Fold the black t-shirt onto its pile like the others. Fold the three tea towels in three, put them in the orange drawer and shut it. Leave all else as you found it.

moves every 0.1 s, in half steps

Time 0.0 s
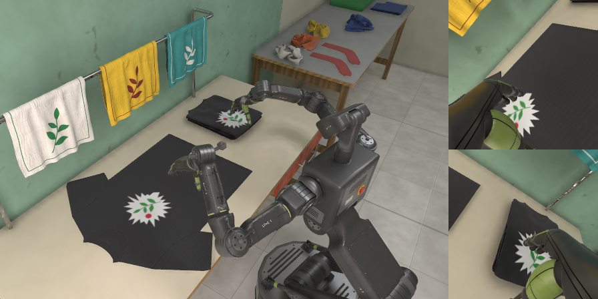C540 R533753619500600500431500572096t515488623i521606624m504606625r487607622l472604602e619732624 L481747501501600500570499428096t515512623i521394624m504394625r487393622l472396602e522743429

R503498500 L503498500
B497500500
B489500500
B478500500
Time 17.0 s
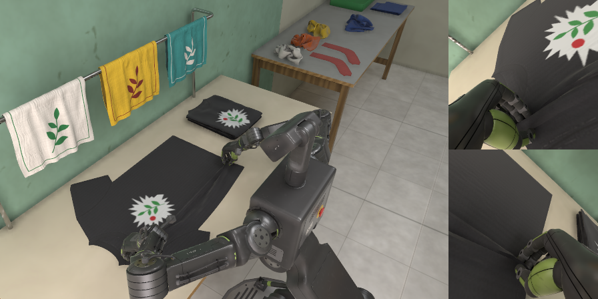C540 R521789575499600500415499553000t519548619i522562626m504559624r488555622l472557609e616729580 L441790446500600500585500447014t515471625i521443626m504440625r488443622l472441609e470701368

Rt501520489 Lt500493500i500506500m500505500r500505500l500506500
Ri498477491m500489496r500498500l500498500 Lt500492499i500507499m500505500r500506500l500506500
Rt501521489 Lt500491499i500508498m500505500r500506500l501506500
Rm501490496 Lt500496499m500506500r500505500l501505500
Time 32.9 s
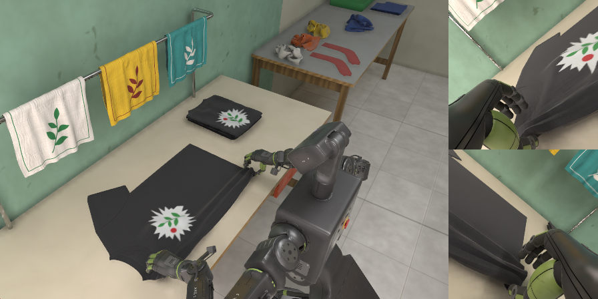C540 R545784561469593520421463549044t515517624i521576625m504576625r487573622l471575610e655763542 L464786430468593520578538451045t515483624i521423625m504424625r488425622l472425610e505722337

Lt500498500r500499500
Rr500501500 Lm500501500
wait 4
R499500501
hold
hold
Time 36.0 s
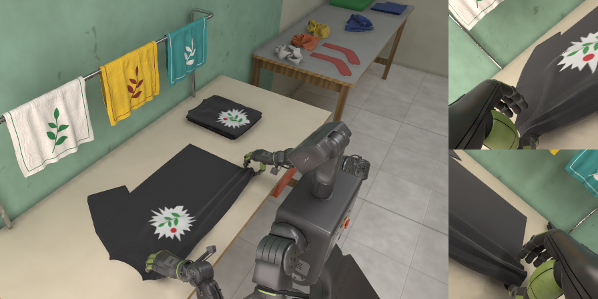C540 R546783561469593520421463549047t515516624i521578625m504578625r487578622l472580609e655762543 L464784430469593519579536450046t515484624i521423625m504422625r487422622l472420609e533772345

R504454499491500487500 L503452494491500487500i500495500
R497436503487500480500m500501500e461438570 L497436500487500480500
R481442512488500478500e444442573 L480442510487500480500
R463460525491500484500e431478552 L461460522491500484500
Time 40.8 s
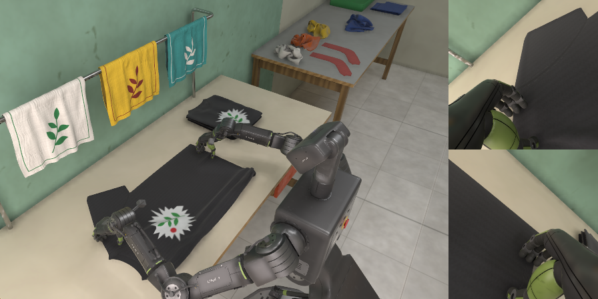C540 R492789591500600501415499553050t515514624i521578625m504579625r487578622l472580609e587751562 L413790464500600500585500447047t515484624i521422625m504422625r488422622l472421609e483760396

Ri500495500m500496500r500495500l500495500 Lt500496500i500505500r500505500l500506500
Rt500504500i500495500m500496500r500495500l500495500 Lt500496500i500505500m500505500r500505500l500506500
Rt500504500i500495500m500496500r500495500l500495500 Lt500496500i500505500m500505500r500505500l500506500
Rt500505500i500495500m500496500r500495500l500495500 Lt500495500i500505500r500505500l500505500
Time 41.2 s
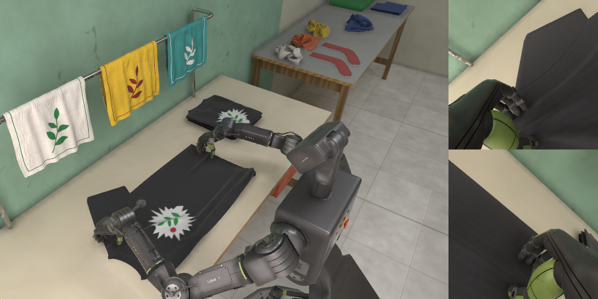C540 R492789591500600501415500553042t515517624i521573625m504574625r487572622l472574609e587751562 L413790464500600500585500447039t515481624i521427625m504428625r488428622l472429609e483760396

Rt500505500i500495500m500496501r500495500l500495500 Lt500495500i500505500m500505500r500505500l500505500
Rt500505500i500495500m500496501r500495500l500495500 Lt500495500i500505500m500504500r500505500l500505500
Rt500505500i500495500m500496500r500495500l500495500 Lt500495500i500505500m500504500r500505500l501505500
Rt500506500i500494500m500495500r500494500l500495500 Lt500494500i500506500m500505500r500505500l501505500
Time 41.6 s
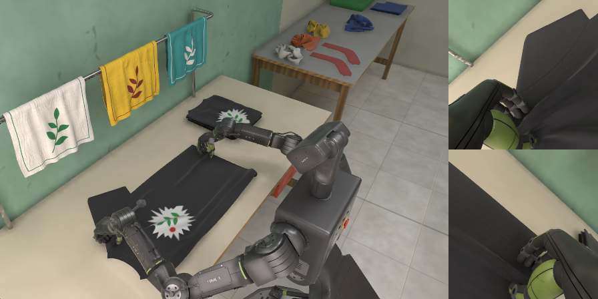C540 R492789591500600501415499553032t515521625i521568626m504569625r487566622l472567609e587751562 L413790464500600500585500447030t515478625i521432626m504433625r488434622l472435609e483760396

Rt500506500i500494500m500495500r500494500l500495500 Lt500494500i500506500r500505500l500505500
Rt500506500i500494500m500495500r500494500l500495500 Lt500494500i500506500m500505501r500505500l500505500
Rt500506500i500494500m500495500r500494500l500495500 L501504499t500493499i500506499m500505500r500505500l500505500
Rt500507500i500493500m500495500r500494500l500495500 Lt500493500i500507500m500505500r500505500l500505500
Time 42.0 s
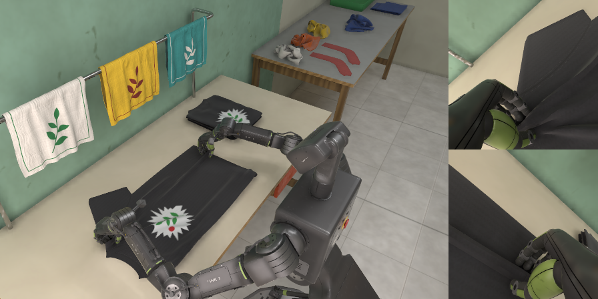C540 R492788591500600501415499553021t515526625i521562626m504562625r487558622l472561609e587751562 L413790464500600500585500447018t515472625i521439626m504439626r488441622l472441609e483760396

Rt500507500i500493500m500495500r500494500l501495500 Lt500494500i500506500m500506500r500505500l500505500
Rt500507499i500493499m500495500r500494500l501494500 Lt500495500i500505500m500505500r500505500l500505500
Rt500508499i500492499m500495500r500494500l500495500 Lt500493500i500507500m500505500r500505500l500505500
Rt500507499i500493499m500495500r500494500l500495500 Lt500493500i500507500m500506500r500506500l500505500
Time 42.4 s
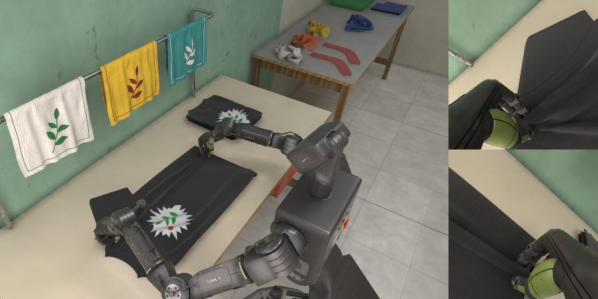C540 R492788591500600501415499553007t515533625i521554626m504556625r487551622l472554609e587751562 L413790464500600500585500447007t515466625i521445626m504445625r487447622l472448609e483760396

Rt500506500i500494499m500495500l500495500 Lt500493500i500508499r500506500
Rt500506500i500494499m500495500 Lt500492499i500507498m500506499
Rt500502500m500495500 Li499504499m500502499
Rt500502499m500494499 Lt501478492i498511496m501506497
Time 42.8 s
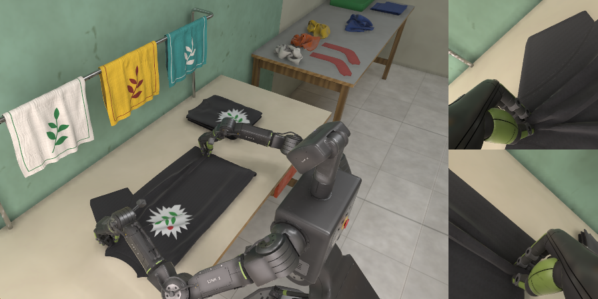C540 R492788591500600501415499553002t515535626i522551626m504552626r487547622l472549609e587751562 L413790464500600500585501447002t515465626i522449626m504448626r487452622l472451609e483760396

Rt501519494i498490496m500495497 Lt503465484i497518492m501510495
Rt503534486i497484493m500492495 Lt505456476i497524488m501513493
Rt505544478i497478489m501490494 Lt505457477
hold
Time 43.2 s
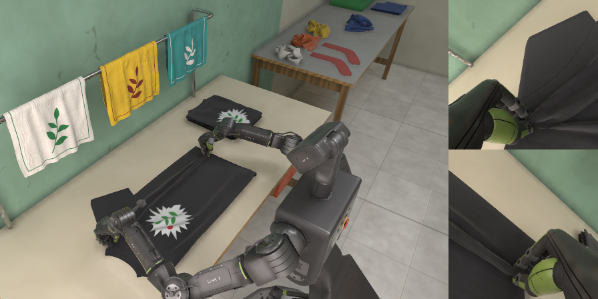C540 R492788591500600501415500553000t515536625i522550625m504550625r487547622l472549609e587751562 L413790464500600500585500447000t516462625i522448626m502449626r487452622l472451609e483760396

R504498499 L503498497
R507486499 L506486495
R513470496 L509468489
R522452491 L516452485
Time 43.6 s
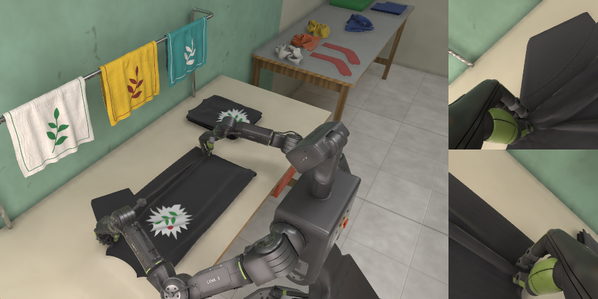C540 R493786591500600500415500553000t515536625i521551626m507551626r487547622l472549609e589750563 L414787463500600500585500447000t516461625i522448626m502450625r487453622l472451609e483760395

R529446487 L523444481
R530448483500500503500 L529446479501500501500
R533454480 L532452476503500503500
R538458479501500501500 L535456476
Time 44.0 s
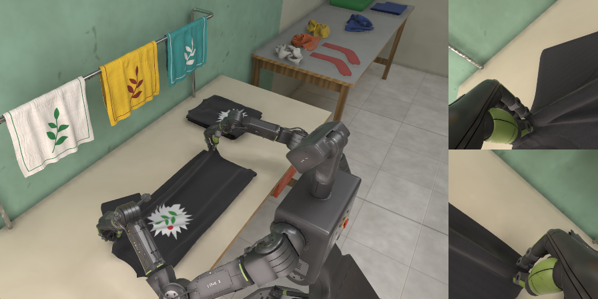C540 R500775588499600501415498553000t515536625i521551626m507551626r487547622l472549609e595747566 L420776459498600501585502447000t516461625i522448626m502450625r487453622l472451609e483758389

R539458478503500503500 L537458475501500501500
R541458476501500504500 L538458473501500504500
R542460475501500504500 L541462474501500504500
R542462475503500503500e537494504 L541462474503500503500
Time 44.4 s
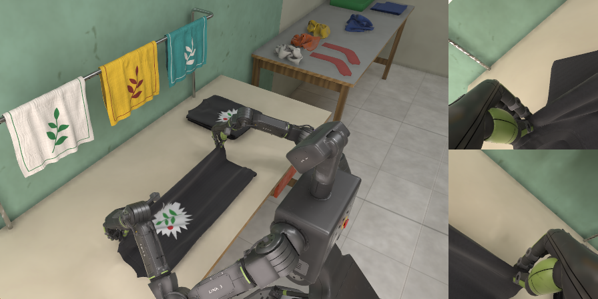C540 R509766583495600503416495553000t515536625i521551626m507551626r487547622l472549609e604744568 L428767453496600502585505447000t516461625i522448626m502450625r487453622l472451609e484757382

R542462475503500503500e535494503 L539462472504500504500
R541462476501500504500 L539462472504500504500
R542462475501498504500 L541462474501500504500
R541460476504498504500 L539460475501500504500
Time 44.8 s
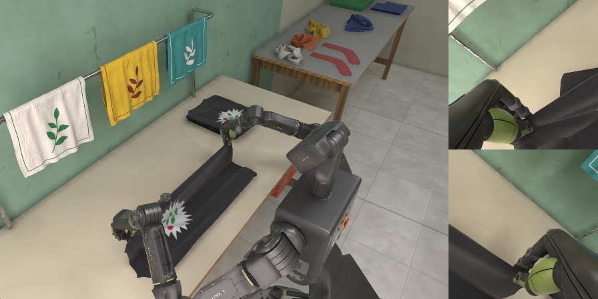C540 R517758577492600505416491553000t515537625i521551626m507551626r487547622l472549609e613742569 L436759448492600505584509447000t516461625i522448626m502450625r487453622l472451609e486756374

R539460478504500504500 L539458475503500503500
R538460476501500504500 L538460473504500504500
R538460476501500504500 L538460473504500504500
R538458476504500504500 L538458473503502506500
